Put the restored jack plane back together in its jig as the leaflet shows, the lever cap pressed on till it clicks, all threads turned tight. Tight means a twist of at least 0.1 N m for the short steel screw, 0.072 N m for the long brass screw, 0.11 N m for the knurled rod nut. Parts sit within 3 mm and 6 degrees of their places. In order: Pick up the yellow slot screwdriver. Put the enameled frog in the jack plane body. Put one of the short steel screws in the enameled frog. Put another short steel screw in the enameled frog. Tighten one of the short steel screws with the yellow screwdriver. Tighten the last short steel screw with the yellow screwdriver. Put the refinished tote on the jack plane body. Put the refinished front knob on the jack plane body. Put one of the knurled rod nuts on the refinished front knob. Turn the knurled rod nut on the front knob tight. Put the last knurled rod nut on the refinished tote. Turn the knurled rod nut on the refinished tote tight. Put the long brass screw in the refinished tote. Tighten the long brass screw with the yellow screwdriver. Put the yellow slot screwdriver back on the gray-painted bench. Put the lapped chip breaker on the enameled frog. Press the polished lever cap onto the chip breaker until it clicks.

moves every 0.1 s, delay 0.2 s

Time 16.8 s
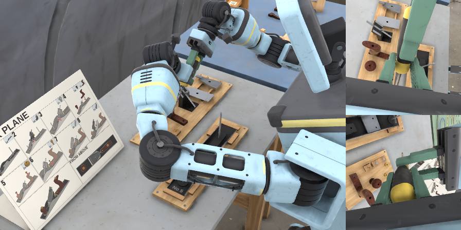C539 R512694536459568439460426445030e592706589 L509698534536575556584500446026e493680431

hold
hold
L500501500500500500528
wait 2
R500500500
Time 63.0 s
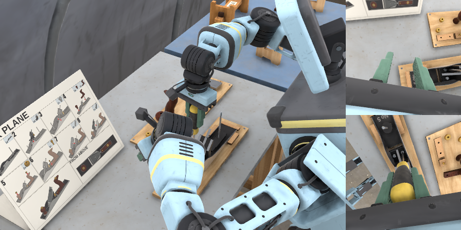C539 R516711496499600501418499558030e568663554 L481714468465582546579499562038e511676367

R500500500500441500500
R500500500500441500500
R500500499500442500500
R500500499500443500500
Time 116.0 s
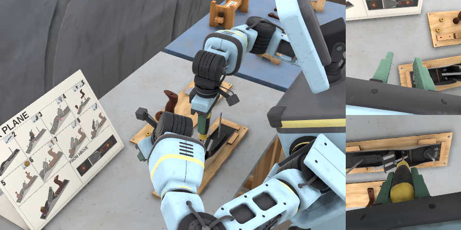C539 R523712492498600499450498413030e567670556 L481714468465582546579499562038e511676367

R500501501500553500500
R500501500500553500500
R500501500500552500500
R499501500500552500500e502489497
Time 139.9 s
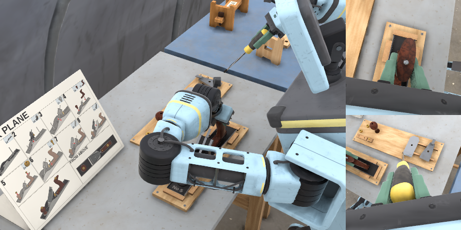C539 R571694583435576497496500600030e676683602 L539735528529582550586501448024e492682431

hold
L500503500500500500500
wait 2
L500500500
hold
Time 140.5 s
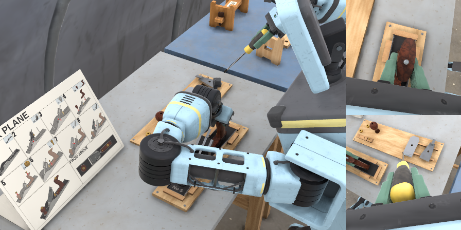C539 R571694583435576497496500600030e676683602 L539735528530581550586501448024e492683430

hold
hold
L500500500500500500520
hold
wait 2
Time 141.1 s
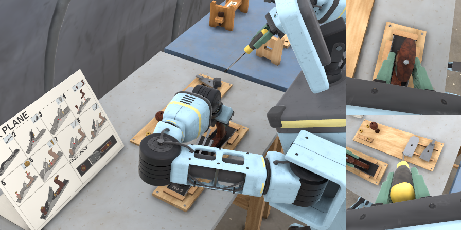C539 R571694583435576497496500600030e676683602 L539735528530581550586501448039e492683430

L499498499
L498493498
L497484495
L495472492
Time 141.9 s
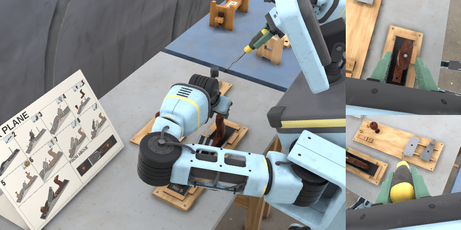C539 R571694583435576497496500600030e676683602 L535721525528581551587501451044e492678426

L455504520501472500511e501493503
L453514522501471500500e500498508
L454519521501471500506e500500511
L455524519501470500500
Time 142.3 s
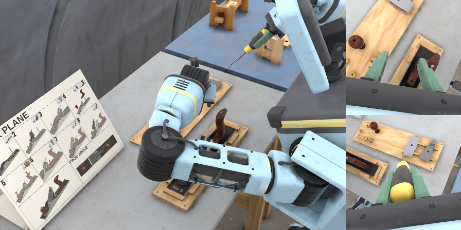C539 R571694583435576497496500600030e676683602 L517717531509581559599501484055e493672424

L459526517502471500500
L465530514502473500500
L472529511501477500500
L482523507501483501500
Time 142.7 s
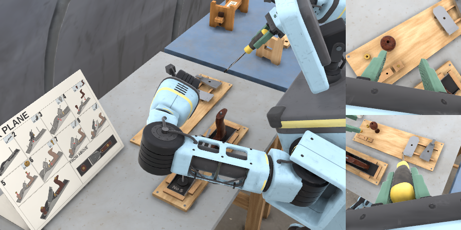C539 R571694583435576497496500600030e676683602 L498727538484580558596499527061e493674430

L490515504501490501500
L496507501500495500500
L499502500
hold
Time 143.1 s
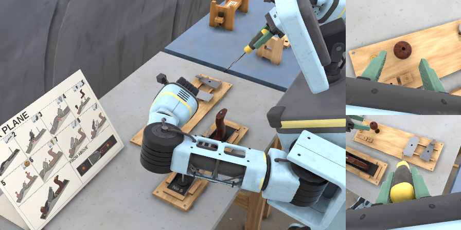C539 R571694583435576497496500600030e676683602 L491736541471579554588499548061e494679436

hold
L499505503
L497509507500501501500
L496512509e502504509
L495513510
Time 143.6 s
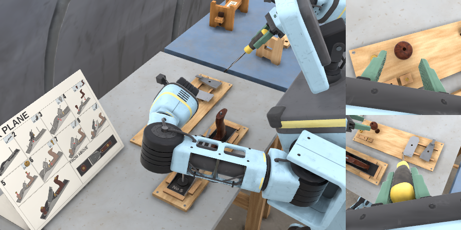C539 R571694583435576497496500600030e676683602 L491737541471579554587499548061e494680437

L495514510
L496514508
L496510507
L497509507
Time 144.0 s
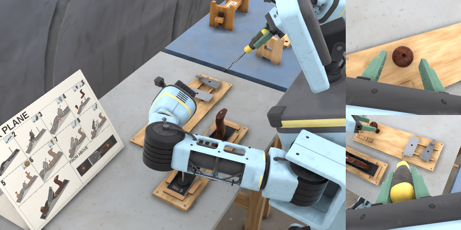C539 R571694583435576497496500600030e676682602 L489743545471579554588500548061e495683441

L498505504
hold
hold
L500500500500500500460
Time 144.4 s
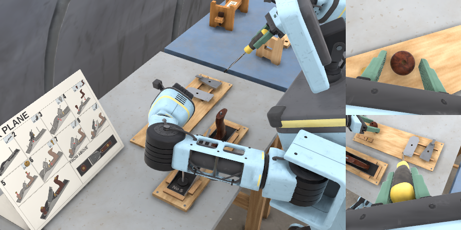C539 R571694583435576497496500600030e676682602 L487747548471579554588500548061e495685444

L500500500500500500460
L500500500500500500460
L500500500500500500461
hold
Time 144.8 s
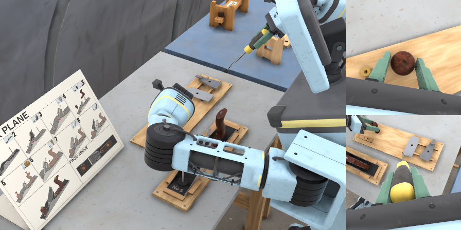C539 R571694583435576497496500600030e676682602 L487747548471579554588500548039e495685444

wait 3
L500492500
L500483498
L502473492500503500500
L505469483500507500500e496479479
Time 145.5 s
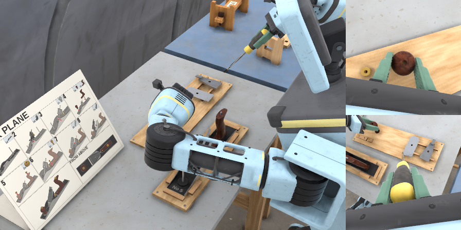C539 R571694583435576497496500600030e676682602 L487745548471579554588500548039e495685444

L508474469500511500500
L512483458500516499500
L514489452500518499500
L514491451500519500500
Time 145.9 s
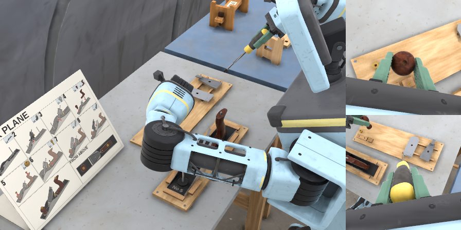C539 R571694584435576497496500600030e676682602 L489733540476579557592500539039e493677434

L515493451500519500500
L515492450500519499500e506501445
L514492450500519499500e510500448
L514492451499519499500e512504449
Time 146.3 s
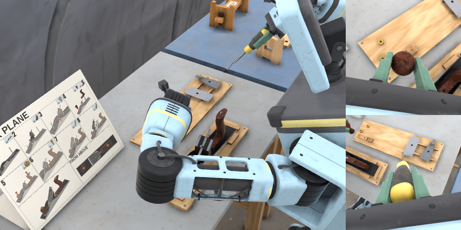C539 R571694583435576497496500600030e676682602 L496729519492579561599501512039e493677410

L514492452499518499500
L513494456500517499500
L509494467500513500500
L506498479499508500500
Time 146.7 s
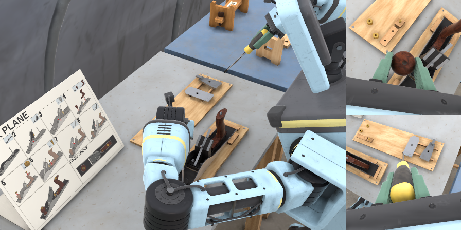C539 R571694583435576497496500600030e676683602 L502726498509579561599500485039e498679388

L503500490499504500500
L501500497
hold
hold
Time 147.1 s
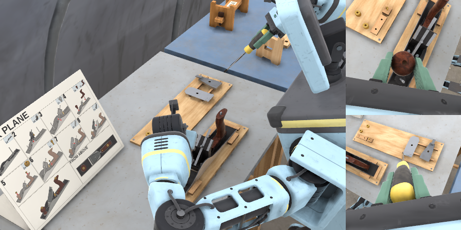C539 R571694583435576497496500600030e676682602 L506724487517579559596500472039e503681379

L501501492
L502502483
L503504478
L503507479500501500500
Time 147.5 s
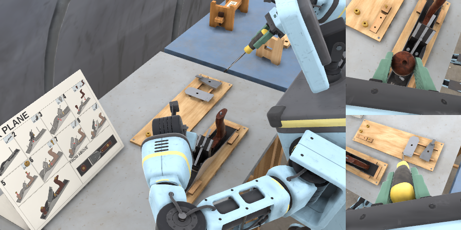C539 R571694584435576497496500600030e676682602 L506724485517579559596500472039e503681377

L502510487
L501510496
L500506500
hold
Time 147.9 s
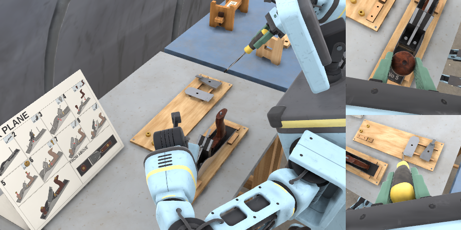C539 R571694583435576497496500600030e676682602 L507728478517579559596500471039e508684370

hold
L500506500
L500514500
L501521500
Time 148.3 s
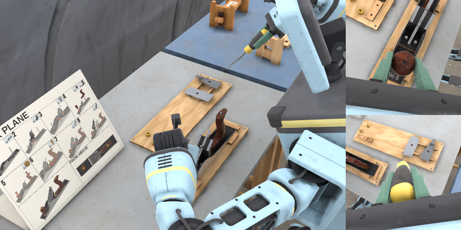C539 R571694583435576497496500600030e676682602 L507729478517579559596500471039e508684370

L501525500
L501523500501500499500
L501518500e499502502
L501513500
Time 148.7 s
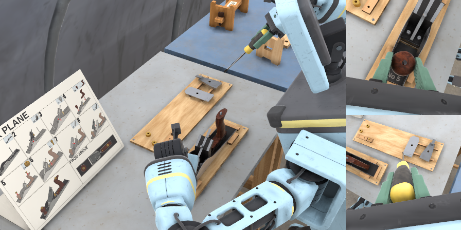C539 R571694583435576497496500600030e676682602 L507739478518579559596500471039e508687370

L501508500
L501504500
hold
hold
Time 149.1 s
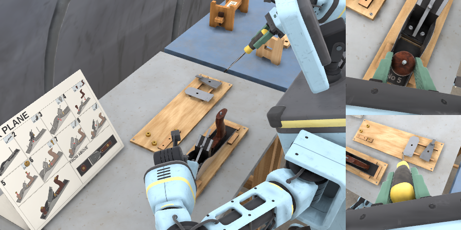C539 R571694583435576497496500600030e676682602 L507743478518579559596500471039e507687370

L500500500500500500500
hold
hold
hold
L500500500500500500519
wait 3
L500497500
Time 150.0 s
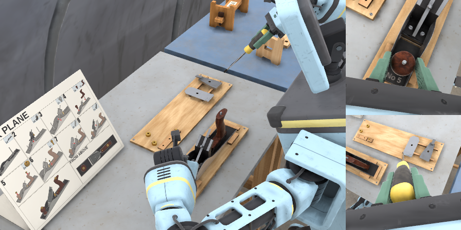C539 R571694583435576497496500600030e676682602 L507744478518579559596500471052e508688370

L500492498
L498483497499499500500
L495472499497497499500
L490470508495492498500
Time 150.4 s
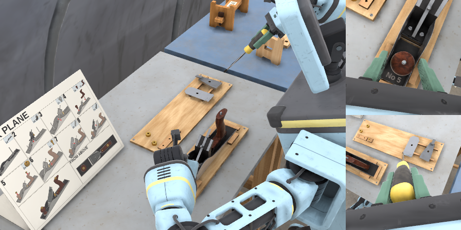C539 R571694583435576497496500600030e676682602 L507742477518579559596500471058e508687370

L484481525491483497500
L479494538487477496493e473479549
L477503543486475496500
L477507542486474496488
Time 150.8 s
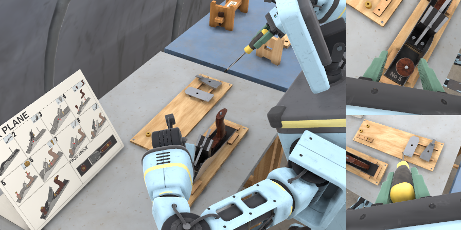C539 R571694583435576497496500600030e676682602 L503731482512583555599495485058e504683375

L478510541486474496500
L479511542486474496494
L480513541486474496500
L480514541486474496495e501495569
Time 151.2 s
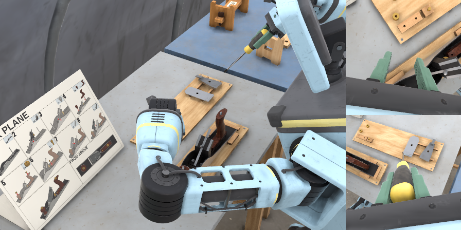C539 R571694583435576497496500600030e676682602 L492733500501592539596488525044e494675403

L480515540486474497500e507499570
L481515538487475497500e512506567
L483516534489478497500e516509563
L486517529490481497500e519515554
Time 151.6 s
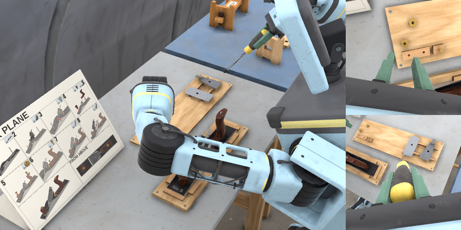C539 R571694583435576497496500600030e676683602 L483739518497598518578491562033e494674433

L491515520492486498500e517516542
L494510513495490499500
L496506506
L499502502500499500500
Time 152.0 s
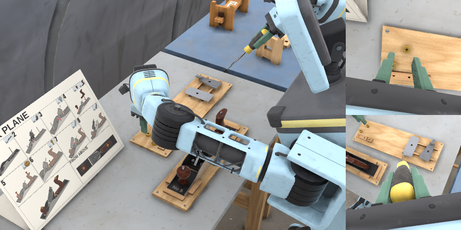C539 R571694584435576497496500600030e676682602 L477745531500600502556498583033e501679457

hold
L500500500
L500502500
L501508500
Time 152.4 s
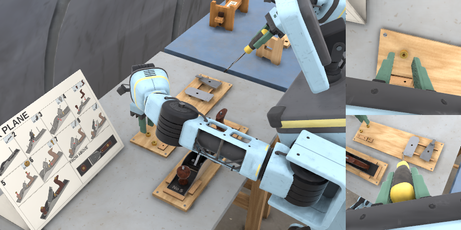C539 R571694583435576497496500600030e676682602 L476747532500600500553500585033e503681461

L503514500500499500500
L502516500
L501515500
L500509500
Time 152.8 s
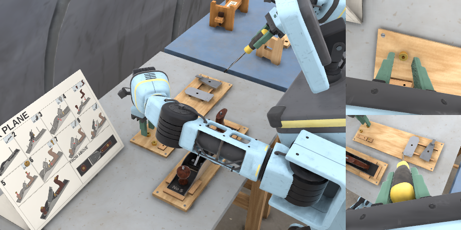C539 R571694583435576497496500600030e676682602 L477751532500600500552500585033e503682461

hold
hold
L500500500500500500492
hold
hold
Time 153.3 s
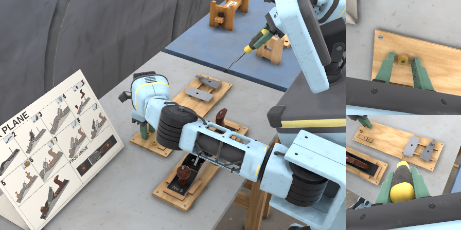C539 R571694583435576497496500600030e676682602 L477754532500600500552500585033e503685461

L500500500500500500492
hold
L500500500500500500492
hold
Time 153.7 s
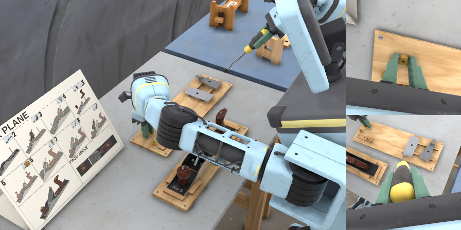C539 R571694583435576497496500600030e676682602 L477754532500600500552500585017e503685461

hold
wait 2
L500492500
L501483498500499500500
L505474489500490500500
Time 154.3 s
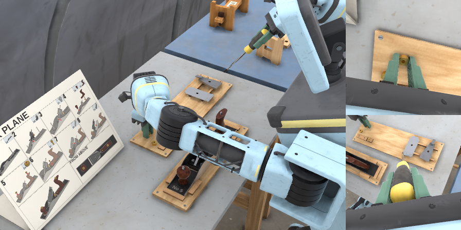C539 R571694583435576497496500600030e676682602 L477754532500600500552500585017e503685461

L510471479500480500500
L516474467500475500500
L521481458499474499500
L522485454499475499500
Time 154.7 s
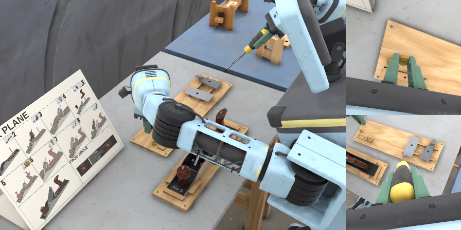C539 R571694584435576497496500600030e676682602 L479744528500600501539500592017e500677455

L522487454499475499500e494477455
L523486454499474499500
L523486454499474500500
L523486454499474500500
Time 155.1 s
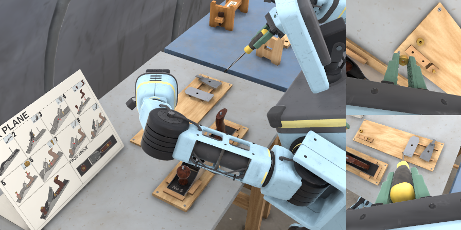C539 R571694583435576497496500600030e676682602 L489737509500600501501499600017e496667434

L523486454499475499500
L522487456499475499500
L520488460499474500500
L514491470499474500500
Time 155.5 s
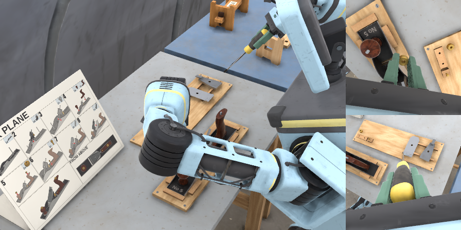C539 R571694583435576497496500600030e676682602 L500731490500600501463499593017e496660415

L509494481499477500500e506493483
L505497491499486500500
hold
L500501499500499499500
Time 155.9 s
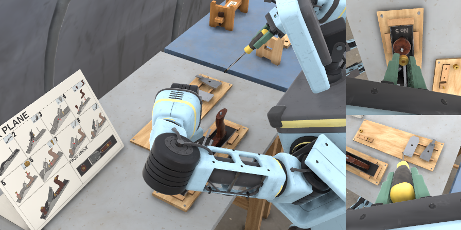C539 R571694583435576497496500600030e676682602 L507727477500600500431500573017e499657402

hold
L500500500500500500500
L500501500
L499507500
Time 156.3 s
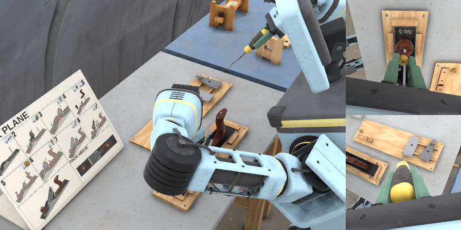C539 R571694583435576497496500600030e676682602 L507727476501600500428500570017e500657401

L498514500
L498517500501500500500
L499516501
L499513500
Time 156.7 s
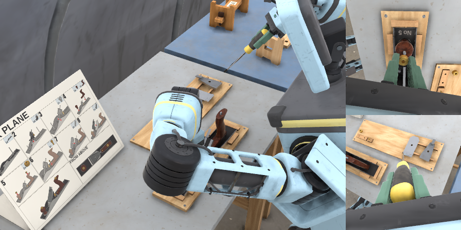C539 R571694583435576497496500600030e676682602 L507730476501600500428501570017e499658402

L500509500
hold
L500502500
hold
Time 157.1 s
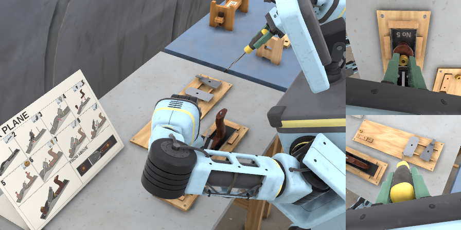C539 R571694583435576497496500600030e676682602 L506735476500600501428500570017e498661402

hold
L500500500
hold
L500501500
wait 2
L500500500500500500504
L500500500500504500500
L500500500500524500500e500500500
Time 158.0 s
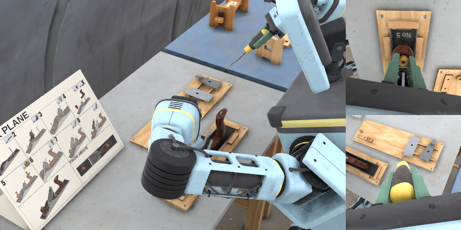C539 R571694583435576497496500600030e676682602 L506736476500600501428500570016e498661402

L500500500500546500500
L500500500500556500500
L500500500501557500500e499505498
L500500500501558499500
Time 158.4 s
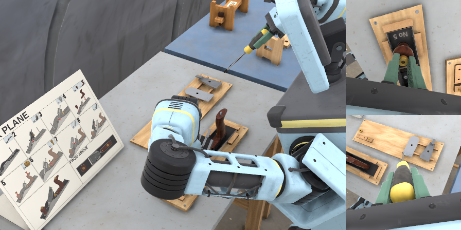C539 R571694583435576497496500600030e676682602 L506736476500600501458499591016e498662402

L500500500500557500500
L500500499500557500500e499504499
L500500499500554500500
L500500499500542500500
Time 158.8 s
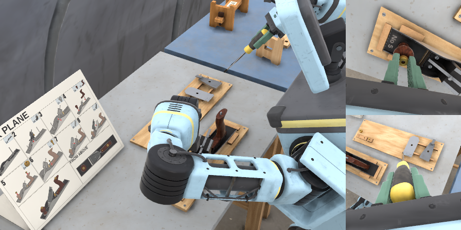C539 R571694584435576497496500600030e676683602 L506736476500600501543499590016e497665402

L500500499500527500500
L500500499500520500500
L500500499500519500500e500500499
L500500499500519500500
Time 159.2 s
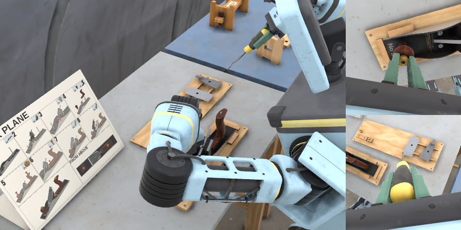C539 R571694584435576497496500600030e676682602 L506736477500600501588500548016e496666401

L500500499500519500500
L499500499500519499500
L499500498500519499500
L499500498500518500500e501498500
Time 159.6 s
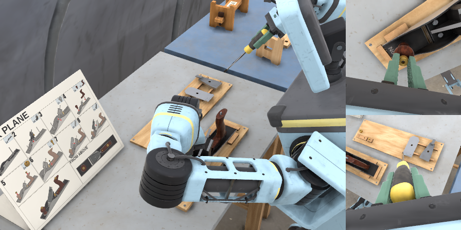C539 R571694584435576497496500600030e676682602 L507736477500600501598500520016e496667401

L499500499500518500500
L499500499500519500500
L499500499500522501500
L499500499500535501500
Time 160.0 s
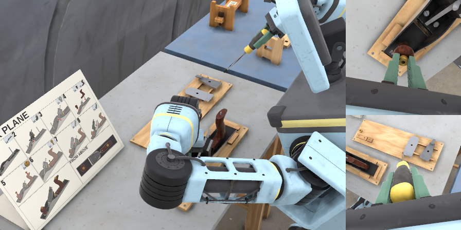C539 R571694584435576497496500600030e676682602 L507736476500600501600500491016e496667401

L500500500500491500500e500499500
hold
hold
hold
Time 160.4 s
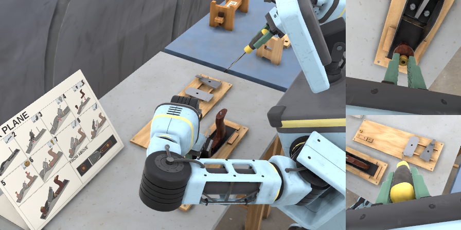C539 R571694583435576497496500600030e676682602 L507736476500600501596500473016e496668401

hold
L500500500500505500492
L500500500500509500500
L500500500500507499500
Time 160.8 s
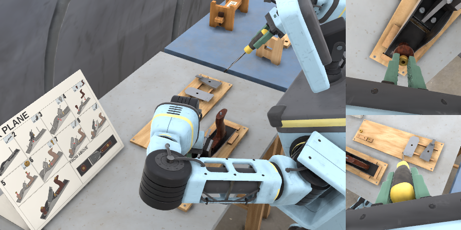C539 R571694583435576497496500600030e676682602 L507736476500600501598500482016e496668401

hold
hold
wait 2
L500500500500505500500
L500500500500509500500
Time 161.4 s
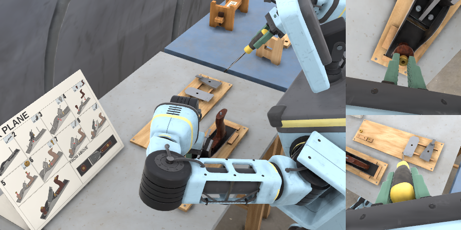C539 R571694583435576497496500600030e676682602 L507736476501600501597500474016e496668401

L500500500500506500500
L500500500500502500500
hold
hold
